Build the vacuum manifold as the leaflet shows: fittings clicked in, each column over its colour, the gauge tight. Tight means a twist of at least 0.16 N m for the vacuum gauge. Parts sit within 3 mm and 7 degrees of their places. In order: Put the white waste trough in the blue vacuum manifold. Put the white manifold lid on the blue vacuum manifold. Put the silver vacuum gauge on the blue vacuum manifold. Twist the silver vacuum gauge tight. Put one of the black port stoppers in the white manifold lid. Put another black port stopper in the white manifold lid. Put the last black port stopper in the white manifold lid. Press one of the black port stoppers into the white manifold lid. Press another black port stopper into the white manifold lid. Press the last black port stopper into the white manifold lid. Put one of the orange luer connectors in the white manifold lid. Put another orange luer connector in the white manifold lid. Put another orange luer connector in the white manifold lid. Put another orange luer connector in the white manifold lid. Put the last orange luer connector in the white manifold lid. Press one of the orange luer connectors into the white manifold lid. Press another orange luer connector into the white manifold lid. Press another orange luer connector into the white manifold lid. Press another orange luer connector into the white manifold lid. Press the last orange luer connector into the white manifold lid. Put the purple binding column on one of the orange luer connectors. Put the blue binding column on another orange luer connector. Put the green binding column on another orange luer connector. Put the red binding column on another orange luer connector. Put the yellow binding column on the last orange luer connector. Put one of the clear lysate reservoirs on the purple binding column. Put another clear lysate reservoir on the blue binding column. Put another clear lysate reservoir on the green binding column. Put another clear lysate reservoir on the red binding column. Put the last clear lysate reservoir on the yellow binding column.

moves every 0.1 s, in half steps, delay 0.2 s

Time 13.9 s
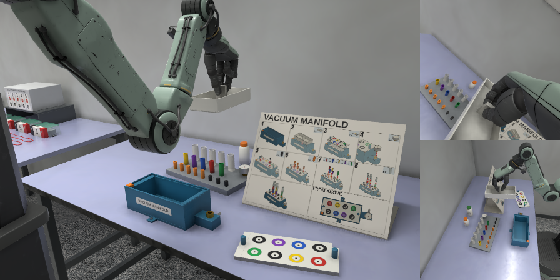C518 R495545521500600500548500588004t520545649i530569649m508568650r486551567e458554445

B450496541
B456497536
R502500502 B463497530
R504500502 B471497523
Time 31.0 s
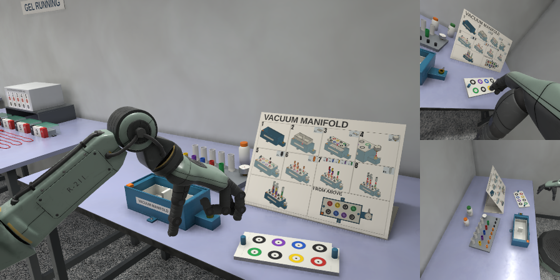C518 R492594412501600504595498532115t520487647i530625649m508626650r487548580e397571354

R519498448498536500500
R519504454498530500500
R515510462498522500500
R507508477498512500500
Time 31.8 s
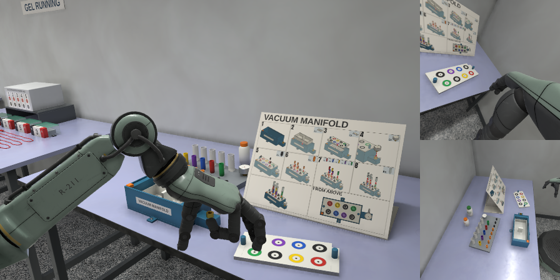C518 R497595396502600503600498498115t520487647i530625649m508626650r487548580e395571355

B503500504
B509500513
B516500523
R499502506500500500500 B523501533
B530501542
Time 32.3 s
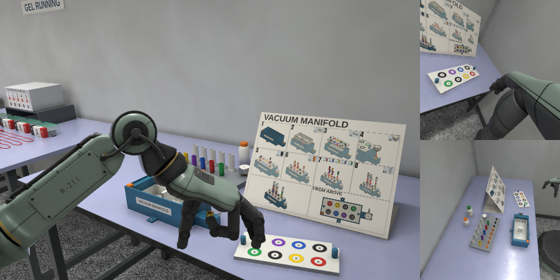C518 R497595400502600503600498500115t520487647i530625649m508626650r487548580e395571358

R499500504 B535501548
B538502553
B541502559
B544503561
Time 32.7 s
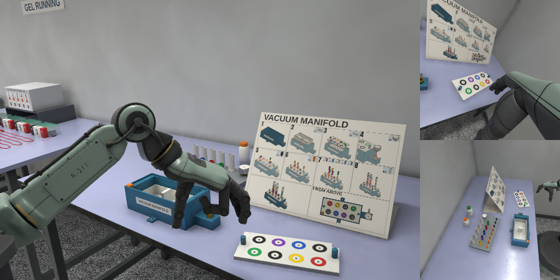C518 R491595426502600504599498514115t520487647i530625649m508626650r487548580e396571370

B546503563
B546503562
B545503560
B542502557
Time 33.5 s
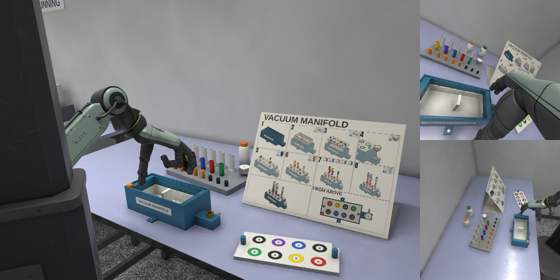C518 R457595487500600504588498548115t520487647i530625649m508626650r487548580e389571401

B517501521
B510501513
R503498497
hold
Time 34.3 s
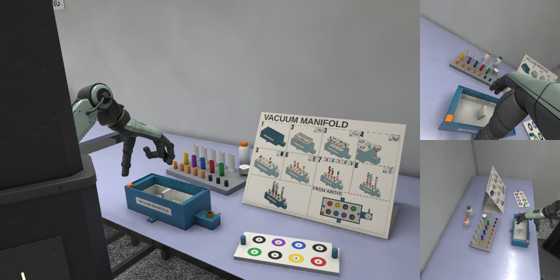C518 R446595500500600504583498556115t520487647i530625649m508626650r487548580e386571407

hold
hold
R517504488500514500500 B500500500
R535508478500528500500
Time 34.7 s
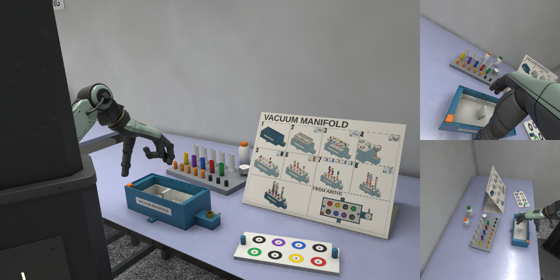C518 R446595500500600504583498556115t520487647i530625649m508626650r487548580e386571407

R543510472500534500500
R546510469499536499500
R549510469499536499500
R549510469499536499500
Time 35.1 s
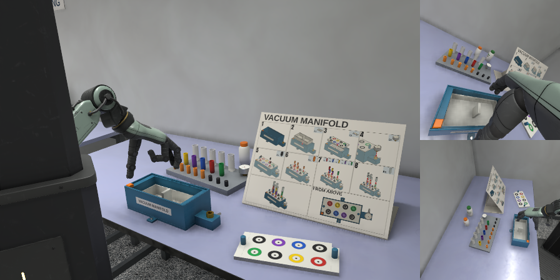C518 R453597495500600504592498538115t520487647i530625649m508626650r487548580e386571408

R546510469499538499500
R546510469499538499500
R547510470499536499500
R546510469499536499500
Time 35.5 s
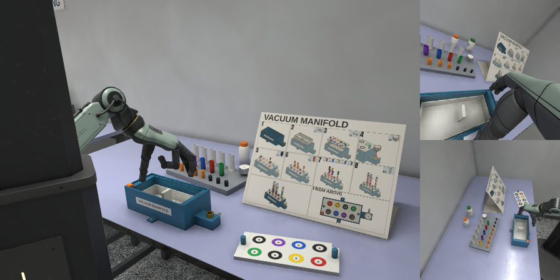C518 R464599488502600503599498510115t520487647i530625649m508626650r487548580e387572413

R547508470499538499500
R547510467497538500500
R547510470497536500500
R547510470499536499500
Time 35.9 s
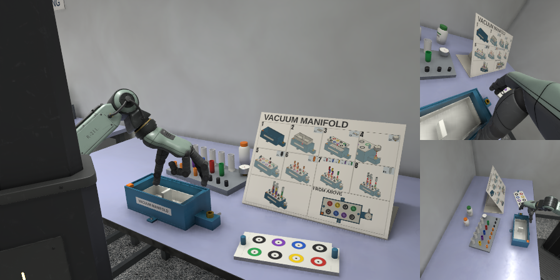C518 R474601481502600502598498482115t520487647i530625649m508626650r487548580e391573419

R547510467499538499500
R546510469499538499500
R547510470499536499500
R547510470499536501500
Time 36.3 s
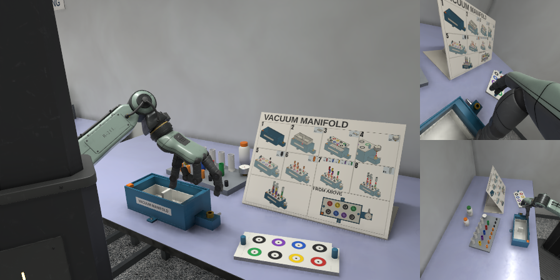C518 R485604474502600501589498455115t520487647i530625649m508626650r487548580e397573426

R547508470499536501500
R549508469499536499500
R546510469499536499500
R546510469499538499500
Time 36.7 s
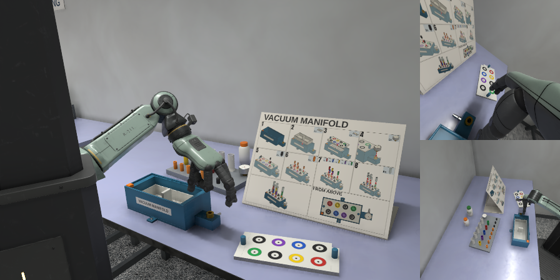C518 R495606467502600500573499432115t520487647i530625649m508626650r487548580e406573433

R549510469497538500500
R549510469499536501500
R547510470500536500500
R546510469499536499500
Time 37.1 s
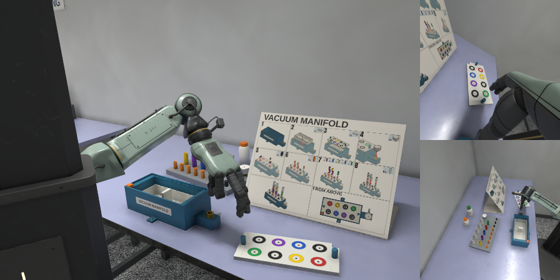C518 R506608460501600499550498414115t520487647i530625649m508626650r487548580e418570439

R546510469499536499500
R546510469500536500500
R547510470500536500500
R547510470500536500500
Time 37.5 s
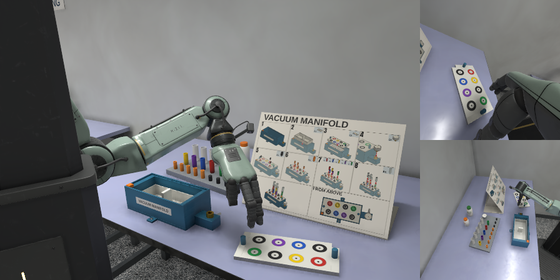C518 R516611453501600498524498403115t520487647i530625649m508626650r487548580e431566443

R546510469499538501500
R546512469499538501500
R547514470500536500500
R547516470499534499500
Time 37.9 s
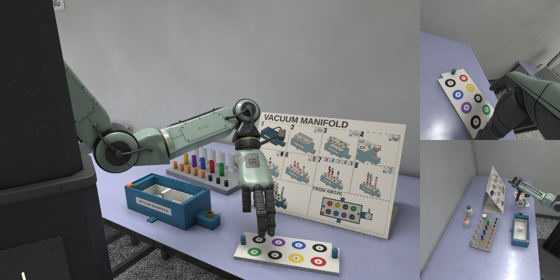C518 R527613446499600498495498400115t520487647i530625649m508626650r487548580e447558446

R542516473499530499500
R533516476500526500500
R521516484501514499500
R508514494501504499500
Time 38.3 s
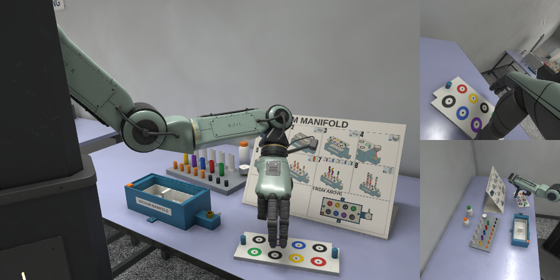C518 R536617440499600497470497405115t520487647i530625649m508626650r487548580e463546447

R500510500
R500502500
hold
hold
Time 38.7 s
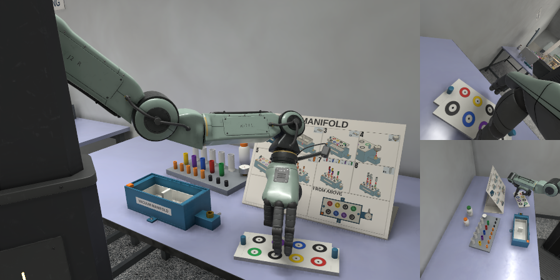C518 R538620439499600498466498406115t520487647i530625649m508626650r487548580e465544446

hold
hold
hold
hold
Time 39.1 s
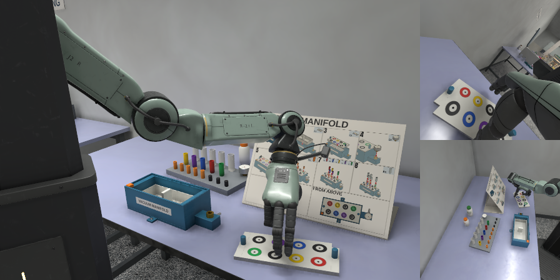C518 R538620439499600498466498406115t520487647i530625649m508626650r487548580e465545446

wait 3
R497518500
R497536500
R497542500
R500538500
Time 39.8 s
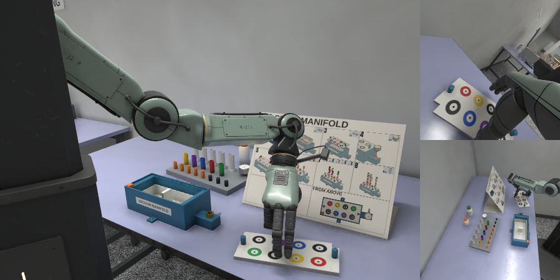C518 R538624439499600498466498406115t520487647i530625649m508626650r487548580e466543447

R499530499
R500518500
R499510501
hold
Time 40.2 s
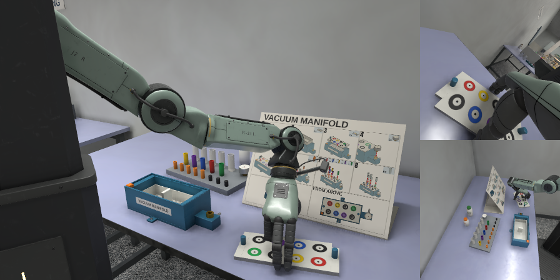C518 R538630438499600498466498406115t520487647i530625649m508626650r487548580e469540448

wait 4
Rm500498500
Rm500498501
hold
Rt500506502i500495501m500497501
R499502499t500509501i500492501m500494500
hold
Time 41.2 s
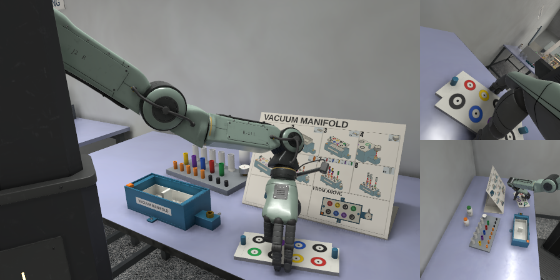C518 R538630439499600498466498406115t520487647i530625649m508626650r487548580e470539448

Ri501500500m500495500
Rt500501500i500501500m500494500
R500502500t500501501
Rt500504501i500498500m500499500
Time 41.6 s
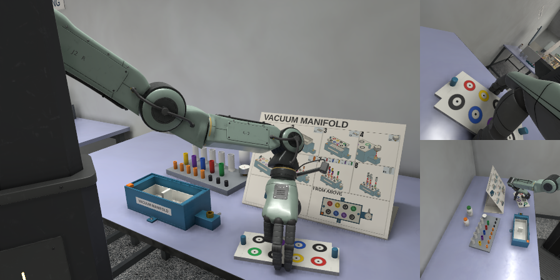C518 R538630439499600498467498406110t520492648i531620650m508622649r487548580e469540448

Rt500515502i500494501m500496501r500500498
Rt501525502i500489502m500491501r500500496
Rt501531502i499486503m500486501
Rr500500496
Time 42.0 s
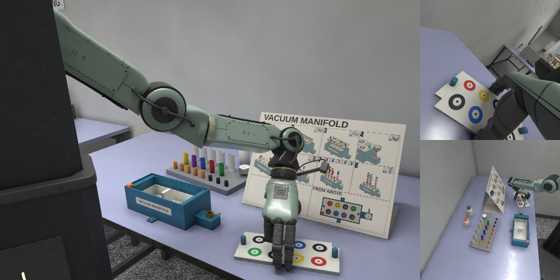C518 R538630439499600498466498406107t519494648i531619650m508620649r487548579e469539448

Ri499485502m500485500r500500497
Rr500500497
Rr500501497
R497502500
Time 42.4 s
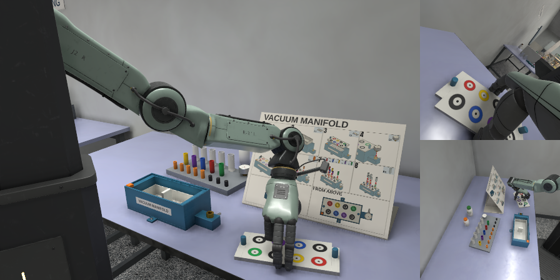C518 R538630439500600498467498406105t519495649i531619650m508619650r487548574e469540448

Rt502530501r500501497
hold
Rr500501497
hold
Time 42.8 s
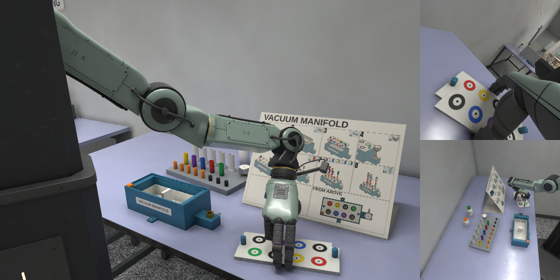C518 R538630439499600498467498406105t519495648i531619650m508619650r487550570e469540448

hold
R497484500r500501499
R494466503499498501500
R489458509500492500500
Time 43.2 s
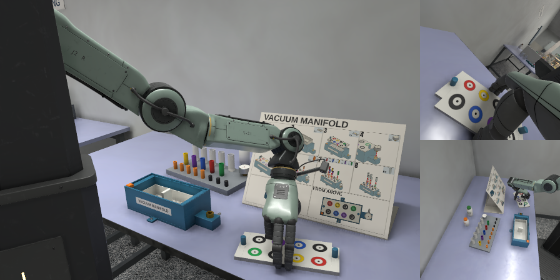C518 R538630439499600498467498406105t520495648i531619650m508619650r487551568e468541447

R482460513500486500500
R476466516500482500500
R474470519500476500500
R469474521500468500500
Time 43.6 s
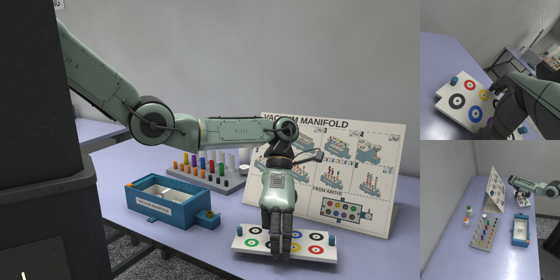C518 R535622441499600498474498403105t520495648i531619650m508619650r487551567e458550446

R470476524500464500500
R467480524500464500500
R465482525500464500500
R465484525500464500500
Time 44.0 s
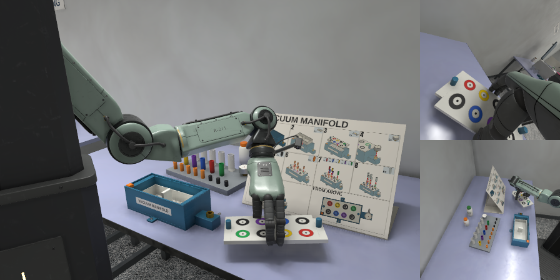C518 R529616446500600498498498400105t520495648i531619650m508619650r487551567e443560445

R467486526501464499500
R467486526501466499500
R465486525500466500500
R467488526500464500500
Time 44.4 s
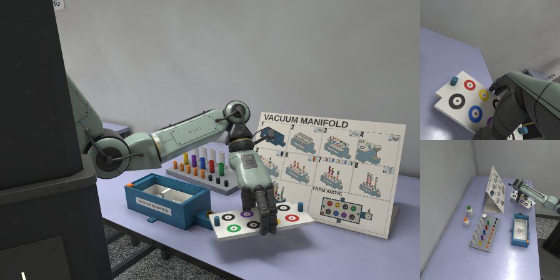C518 R521613452501600499526499403105t520495648i531619650m508619650r487551567e430566443

R465490525501464499500
R464490527503464500500
R464490527501464501500
R465488528500464500500
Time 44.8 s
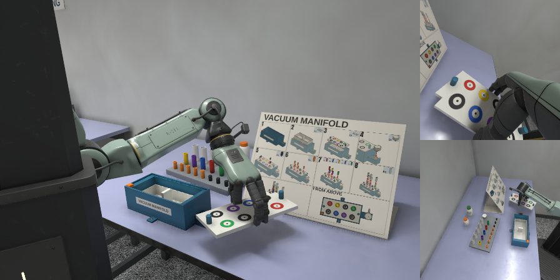C518 R514611457502600499552499414105t520495648i531619650m508619650r487551567e418570439

R465490528501464499500
R464492527503464500500
R465492525501464501500
R465490525501466501500
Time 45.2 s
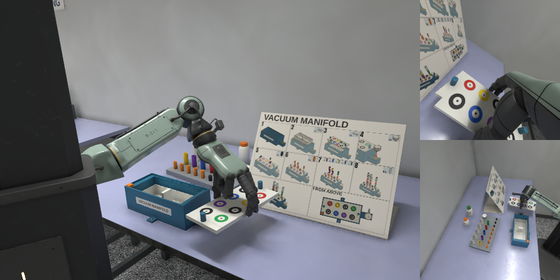C518 R506609464502600500574499432105t520495648i531619650m508619650r487551567e408572434

R464490527501466501500
R465490528501464501500t500529502m500486501
R467490526501464499500
R464492527503464500500
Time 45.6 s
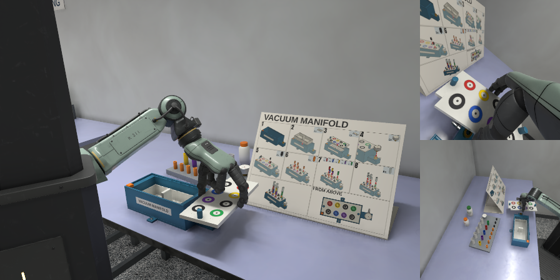C518 R498607470501600501589500455105t520495648i531619650m508619650r487551567e401573429

R464492527501464501500
R465490525501464501500
R464490527501464501500
R465490528501464501500
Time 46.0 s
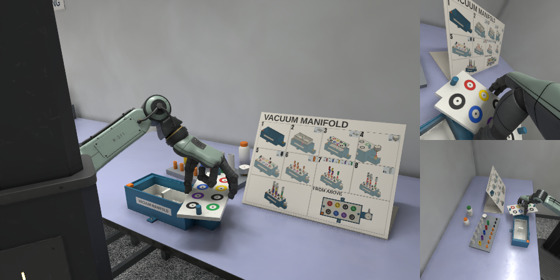C518 R491605475501600502598500478105t520495649i531619650m508619650r487551567e396573425

R467492526501464501500
R467492526503464500500
R464492527501464501500
R464492527501464501500
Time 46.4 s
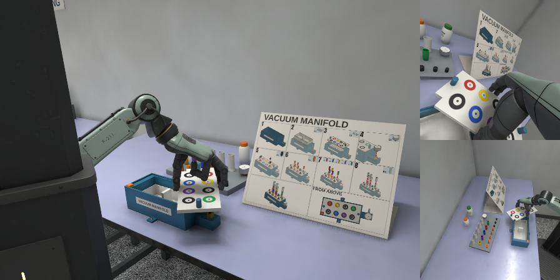C518 R482604482499600502600500510105t519495649i531619650m508619650r487551567e390573420

R464494527501464501500
R465492528501464501500
R465492528501464501500
R464494527501464501500
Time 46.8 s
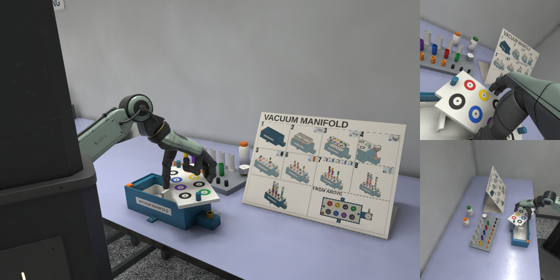C518 R474602488498600502593501537105t519495649i531619650m508619650r487551567e387573418

R464496527501464501500
R465498528501466501500
R465500528501466501500
R465504528500464503500
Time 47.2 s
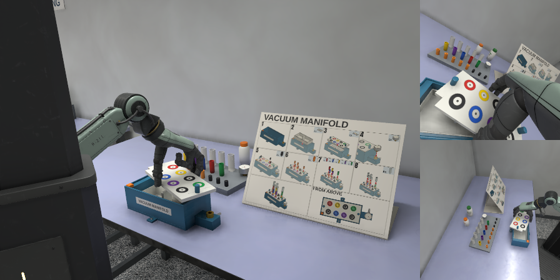C518 R467601494497600502579501561105t519495649i531619650m508619650r487551567e386572417

R468512525500472503500
R472518521500484500500
R483518512500492500500
R494514503
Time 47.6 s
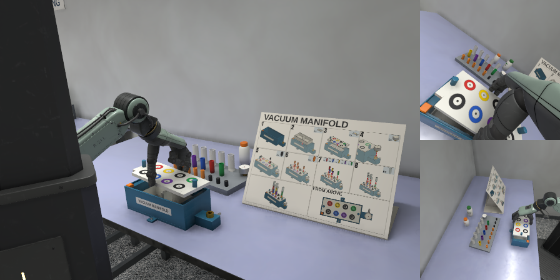C518 R459604500496600501563502578105t519495649i531619650m508619650r487551567e387572416

R500506500
hold
R500498500
Rt502529501i498485502
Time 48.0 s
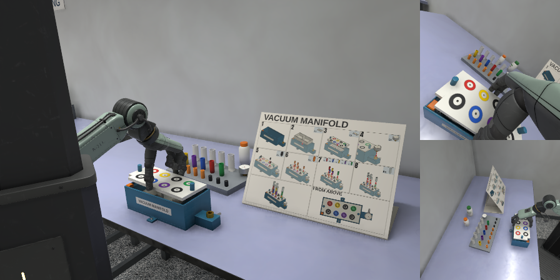C518 R458606501496600501561502579105t519495649i531619650m508619650r487551567e386572416

hold
R499502499500500497500
R499508499498502496500
R499510499
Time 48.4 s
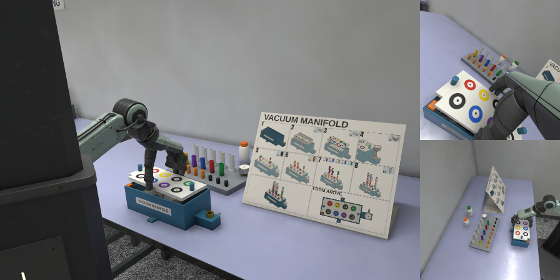C518 R458607501497600501561501579105t520495648i530619650m508619650r487551567e386572415

R500510500
R503508500
R506504500501500499500
R504500498503500494500
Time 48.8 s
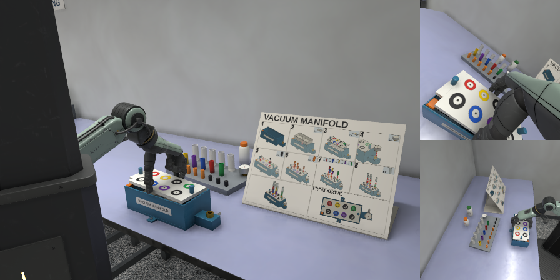C518 R458609501498600500562501578105t520495648i530619650m508619650r487551567e385572415

R500502497503500494500
R499504499503500494500t499529502
R499504499500500494500
R497502500
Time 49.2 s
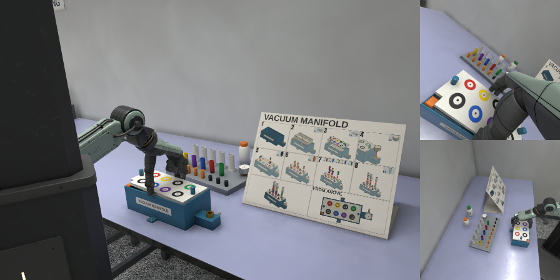C518 R458610501501600502562498579105t520495648i530619650m508619650r487551567e384572413

R499500501499500499500
R500500500499500499500
R500500500
hold
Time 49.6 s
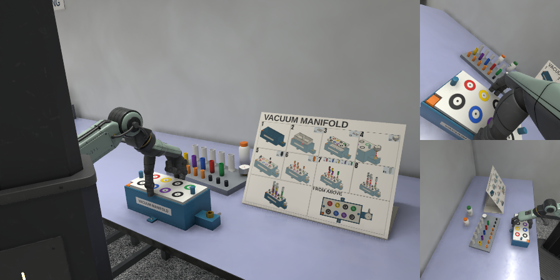C518 R458610501503600501562498579105t519494648i530618650m508619650r487551567e384572412

hold
R500502500t500516502i500492502m500493500
Rt500501500i500499500m500499500
Rt500499500i500501500m500501500
hold
Ri500501500m500501500
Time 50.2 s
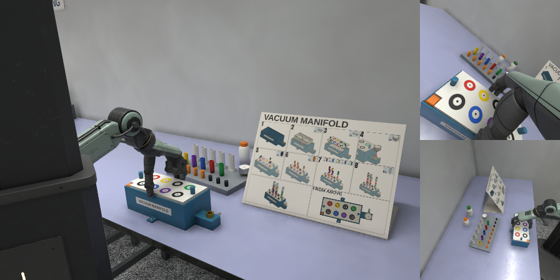C518 R458611501503600501562498579108t519492648i531619650m508620650r487551567e384572412

Rt500500501i500501500m500502500
Rt500496500i500504500m500505500
Rt501494499i500505500r500498505
Rr500497508
Rt500498500r500497508
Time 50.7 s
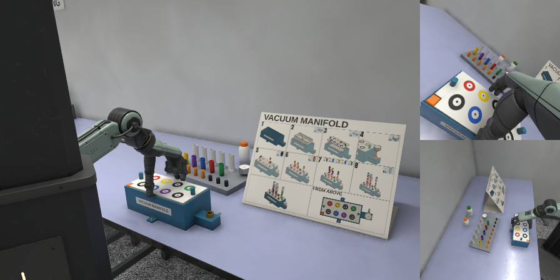C518 R458611501503600501562497579113t519490648i531622650m508622650r487551567e384572412

R500494500m500501500r500499507
R500486500
R500478500r500501503
R500476500
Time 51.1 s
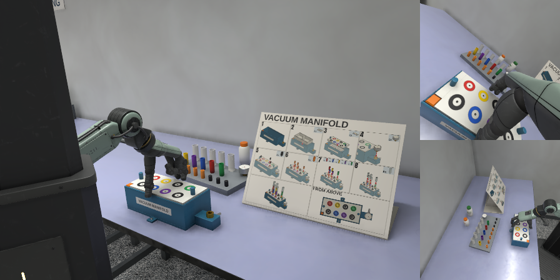C518 R458610501503600501562497579115t519486647i531624650m508625650r487548578e384572412

R500482500r500500501
hold
hold
hold
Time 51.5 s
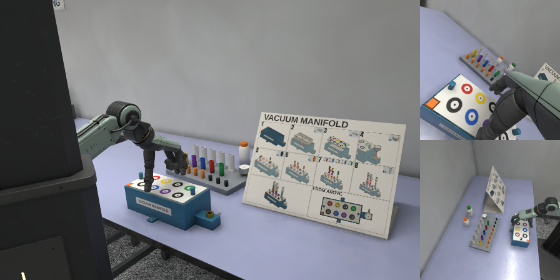C518 R458606501504600501562497579115t519486647i531624650m508626650r487549579e384572413

Rm500499500
Ri497502499m499484499
Ri493502499m498452486
Ri491502499m499435458
Ri492502499m501451448
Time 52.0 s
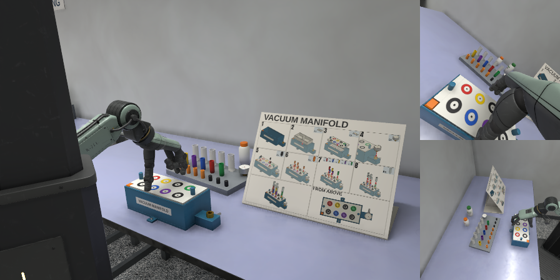C518 R458606501503600501562497579113t519486647i529623650m507614650r487548580e384572413

Rm502477461
hold
Ri500501500m500498492
Rm500500495
